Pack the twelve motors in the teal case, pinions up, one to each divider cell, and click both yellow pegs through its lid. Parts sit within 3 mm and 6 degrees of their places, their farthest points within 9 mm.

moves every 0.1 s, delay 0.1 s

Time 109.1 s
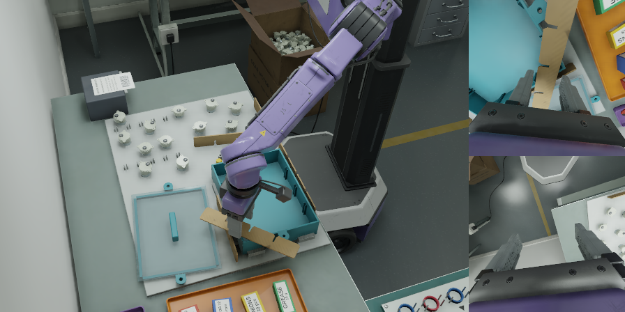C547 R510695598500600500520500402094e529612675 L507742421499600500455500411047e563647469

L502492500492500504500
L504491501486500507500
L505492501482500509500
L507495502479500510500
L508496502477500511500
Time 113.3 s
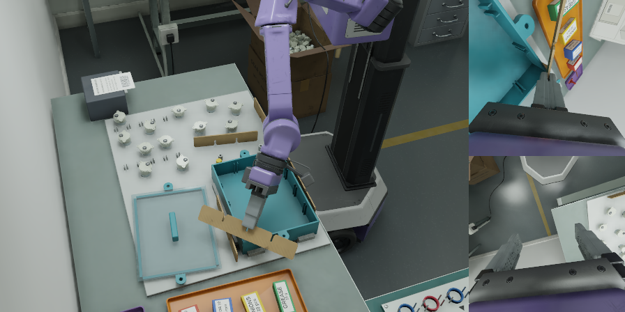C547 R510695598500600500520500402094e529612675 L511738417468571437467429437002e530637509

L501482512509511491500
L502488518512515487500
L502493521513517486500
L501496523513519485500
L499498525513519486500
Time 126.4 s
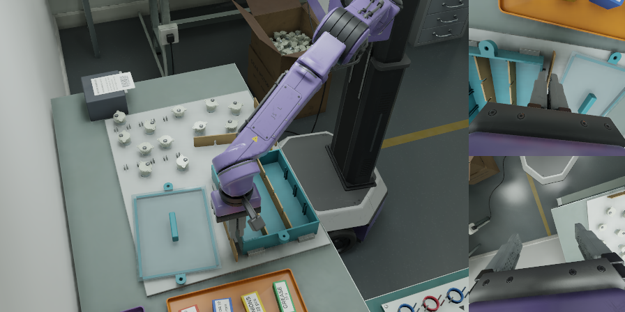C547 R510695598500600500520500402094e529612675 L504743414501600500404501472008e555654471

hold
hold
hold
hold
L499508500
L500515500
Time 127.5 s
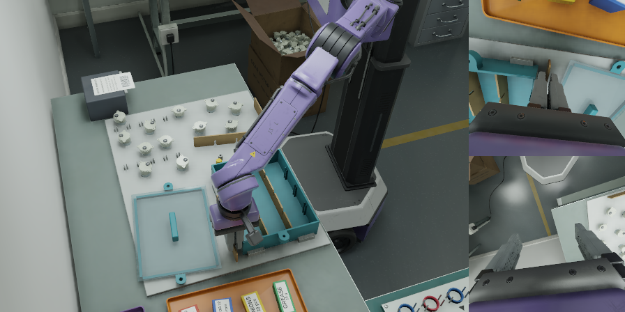C547 R510695598500600500520500402094e529612675 L503751413500600500404500473008e553660470

hold
L500501500
L500500500500500500492
hold
hold
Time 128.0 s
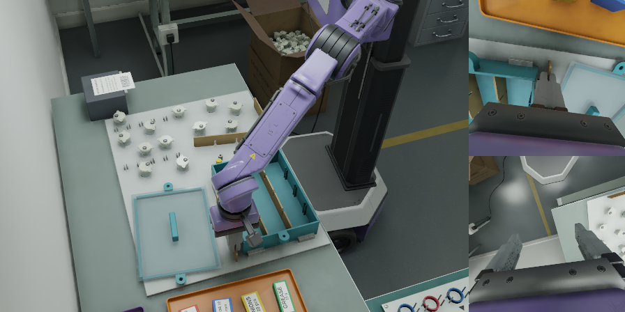C547 R510695598500600500520500402094e529612675 L503751413500600500404500473002e553660470

hold
L500498500
L500489500
L500478500
L500464500
L501455501501499500500
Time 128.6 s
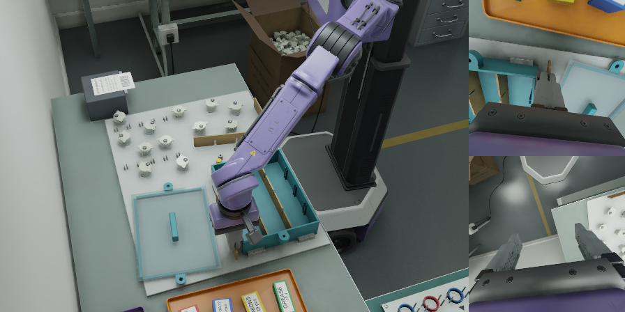C547 R510695598500600500520500402094e529612675 L503746413500600500404500473002e554657470

L503456502501493500500
L506463505501486499500
L511472508500479499500
L515480511500476499500
L519486514500475500500
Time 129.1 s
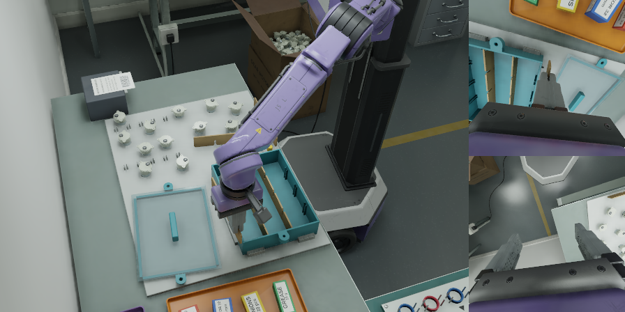C547 R510695598500600500520500402094e529612675 L505733415500600500410500456002e558646472

L522491515500475500500
L523494516500475500500
L523496516500474500500
L524498516501474499500
L524499517501474499500
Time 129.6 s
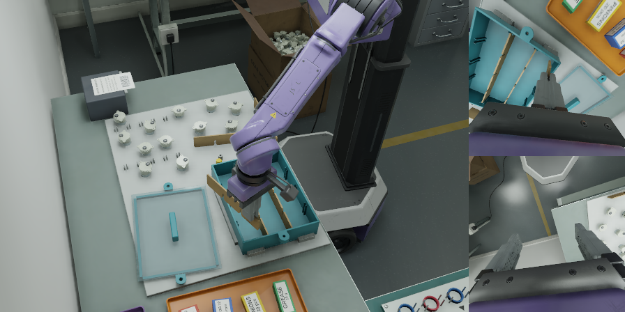C547 R510695598500600500520500402094e529612675 L514730420500600500429499429002e564635475

L524500517501474500500
L524500517500474500500
L523500516500475500500
L523499516500475500500
L523500516500475500500
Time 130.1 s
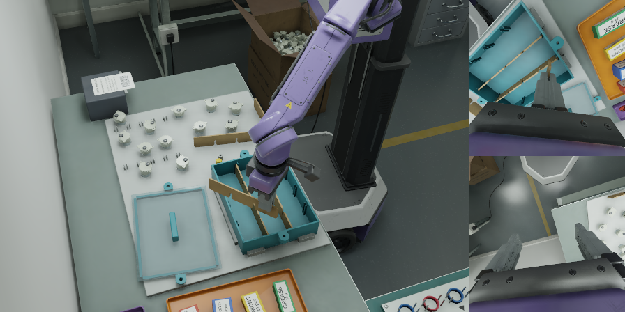C547 R510695598500600500520500402094e529612675 L524730427500600500460500408002e566627480

L523499517500474500500
L524500517500474499500
L524501517501474499500
L523502516501475500500
L523504516500475500500
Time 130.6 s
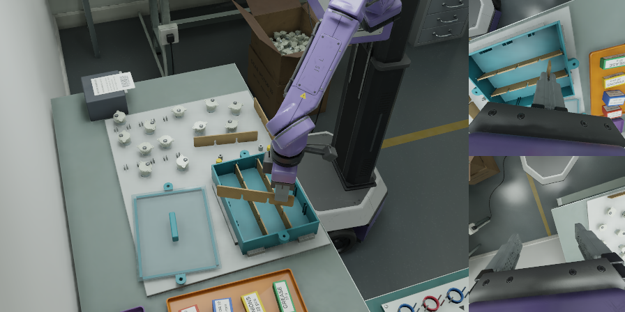C547 R510695598500600500520500402094e529612675 L532731432500600500489500401002e567621485

L522508515500475500500
L520511514500474500500
L516515512500474500500
L512517509500476500500
L507514505500482499500
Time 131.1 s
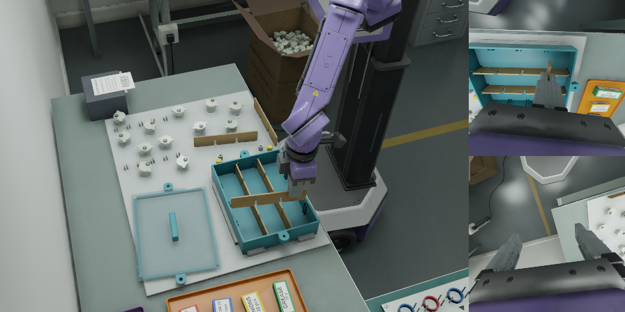C547 R510695598500600500520500402094e529612675 L539735437500600500523500403002e566619488

L504509502
hold
hold
hold
hold
L500502500
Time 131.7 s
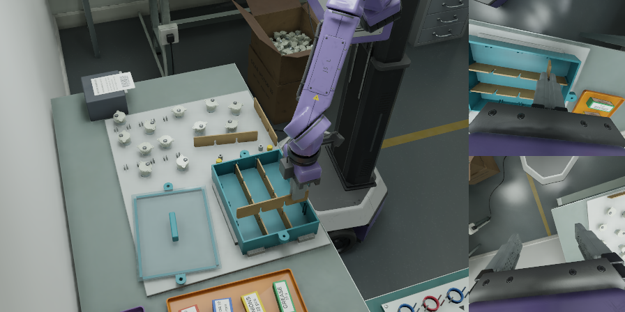C547 R510695598500600500520500402094e529612675 L540737438500600500532500405002e565619488

L500505500
L500510500
L500514500500500501500
L500519500
L500522500
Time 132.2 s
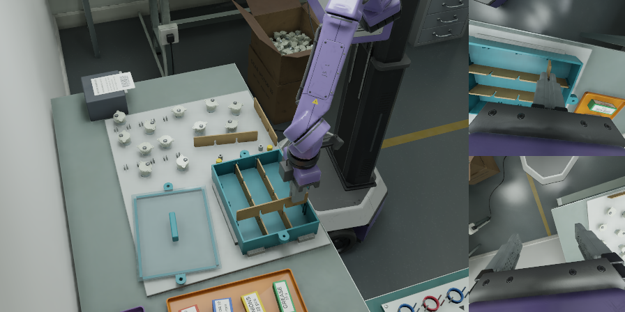C547 R510695598500600500520500402094e529612675 L540742438500600500532500405002e564621486

L500523500
L500522500
L500519500
L500516500
L500512500
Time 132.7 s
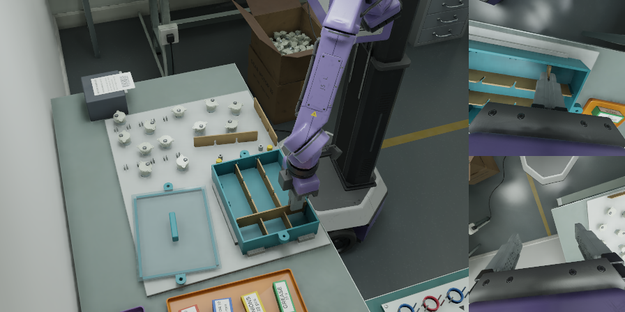C547 R510695598500600500520500402094e529612675 L540748438499600499532500405002e563626482

L500508501
L500505501
L500503501501500499510
hold
hold
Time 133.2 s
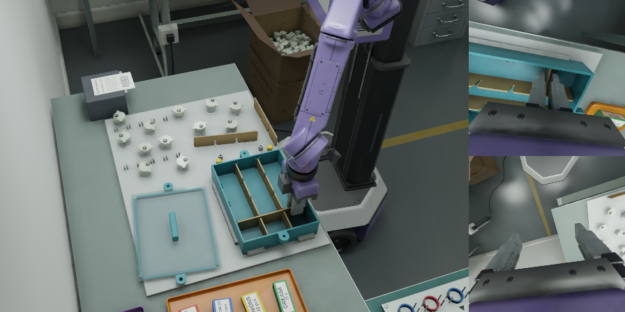C547 R510695598500600500520500402094e529612675 L540750438500600500531500405012e562627482

L500499500500500500500
L500498500
L500494500
L500488500
L500481500e501488510
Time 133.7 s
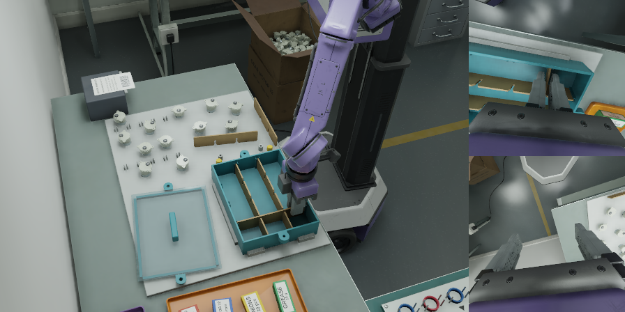C547 R510695598500600500520500402094e529612675 L539749438500600500531500405012e562626482

L500476502500499500500
L498475513500492500500
L496477526500484500500
L493484538500478500500
L492491545500475500500
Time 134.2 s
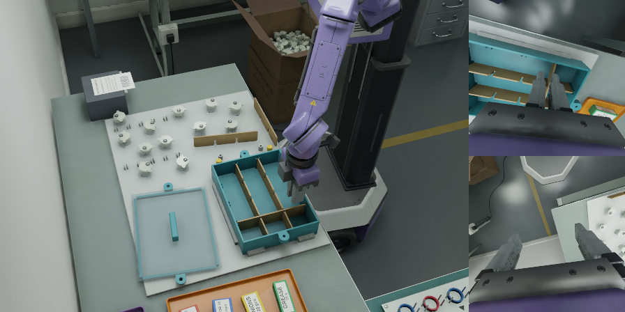C547 R510695598500600500520500402094e529612675 L539741444500600500543500410012e561619490

L491497549500474500500
L491500550500473500510
L492501550501473500500
L492501551501473500500
L492501551501473500500
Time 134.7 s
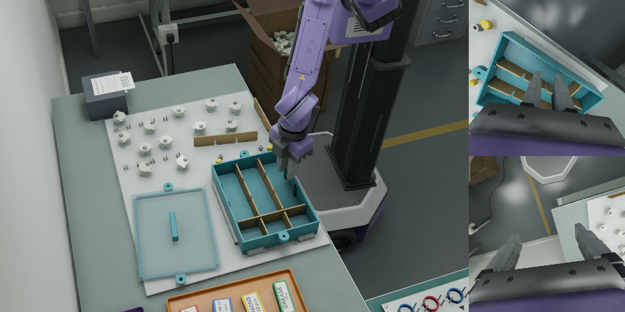C547 R510695598500600500520500402094e529612675 L535740462500600500571500430022e555614503

L491501551500473500500
L491502551500473500500
L491502551500473500500
L492502551501473500500
L492501550501473500500
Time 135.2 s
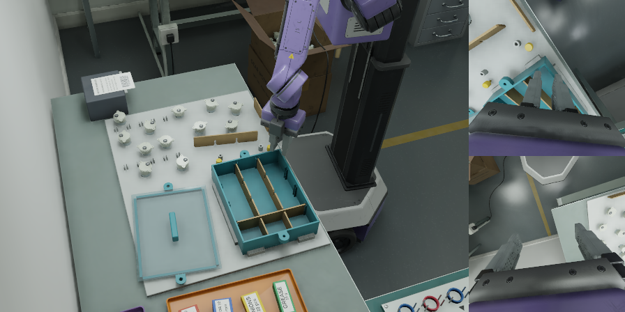C547 R510695598500600500520500402094e529612675 L532741482500600499591500459022e551612517

L492501550501473500500
L491501550500473500500
L491502551500473500500e495500544
L491502551500473500500e497502545
L492504551501473500500e499502541
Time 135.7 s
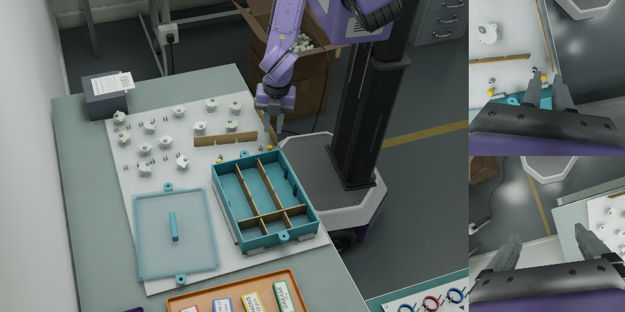C547 R510695598500600500520500402094e529612675 L529741501500600499600500494022e549611533

L492505549501473500500e502502531
L493509543501473500500e500502517
L494512534501474501500e497503508
L496510522501481501500e495503502
L498507512e496502500
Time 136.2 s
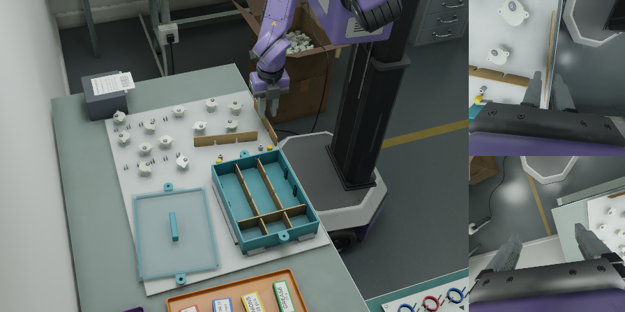C547 R510695598500600500520500402094e529612675 L526745516500600500596500527022e548613541

Le499501499
hold
hold
L500500500500500500500
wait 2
L500505500
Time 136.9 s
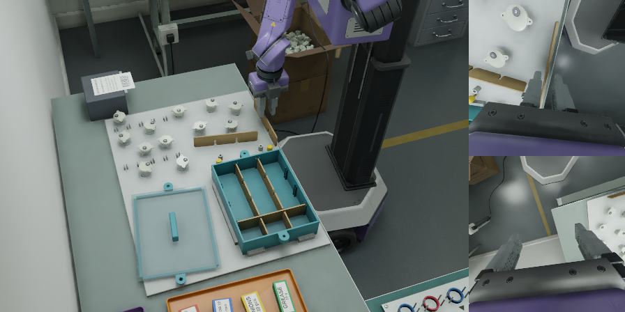C547 R510695598500600500520500402094e529612675 L526745517500600500595500531022e548613541

L500511500
L500515500
L499516500
L499513500
hold
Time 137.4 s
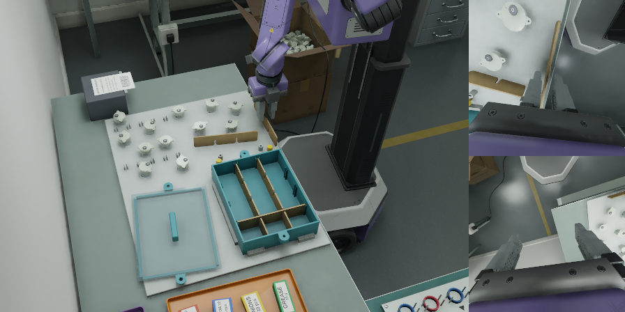C547 R510695598500600500520500402094e529613675 L526750517500600500595500531022e544615537

hold
L500502500
L500501500
L500501500500500500478
L500500500
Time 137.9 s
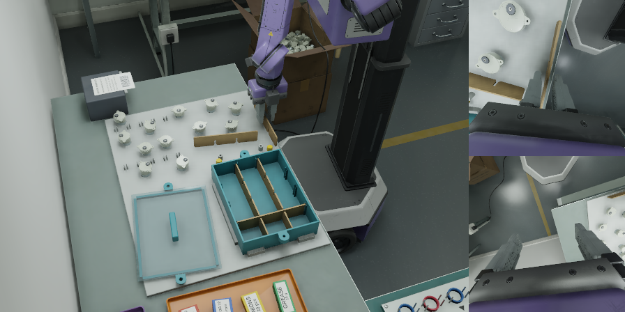C547 R510695598500600500520500402094e529613675 L526751517500600500595500531017e543616536

hold
hold
L500499500
L500494500
L500488500
L500480500
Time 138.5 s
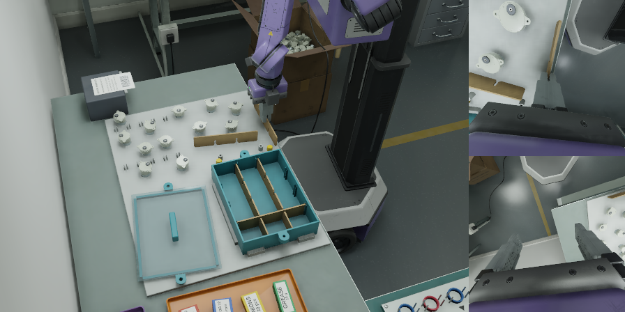C547 R510695598500600500520500402094e529613675 L526749517500600500595500531002e544615537

L501473499500501500500e522485519
L500468494500508500500e528482513
L500466486500516500500e529482506
L499470475500522499500e523485494
L499477466500525499500e514490484
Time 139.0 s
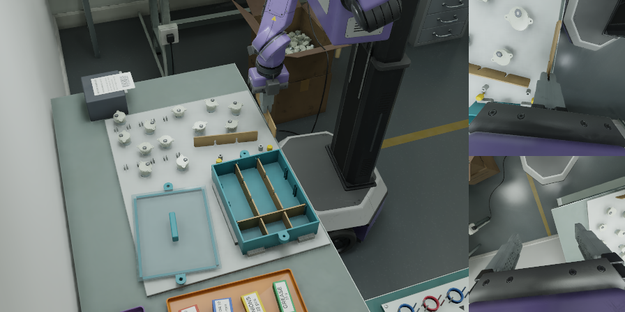C547 R510695598500600500520500402094e529612675 L526739514499600500598501519002e553609541

L498486459500526499500
L497492456499527500500
L498497454499527500500e496502469
L497498453499527500500
L498499453499527500500
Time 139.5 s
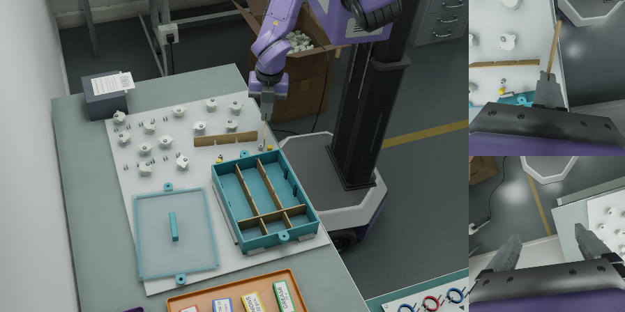C547 R510695598500600500520500402094e529612675 L524735497500600500598500481002e554608530

L498499453499527500500
L498499453500527500500
L498499453500527500500
L498499453499527500500
L498499453499527500500
